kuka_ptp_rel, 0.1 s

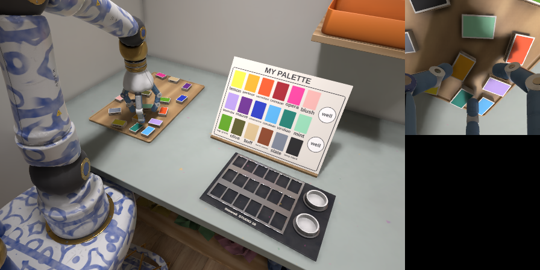R joints -22 1 -20 124 0 55 95, 391 12 43, 0 -1 -100, -5 -100 1, 59, tips 0 -37 147, 32 19 147, -32 19 147. Torso joints 371. Base. Camera -199 -407 540, 72 26 -64, 37 -93 4

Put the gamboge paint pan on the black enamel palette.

PTP_REL {A1 0.03, A2 0.08, A3 0.03, A4 0.08, A5 0.02, A6 -0.13, A7 -0.01}
GRIP(58.7)
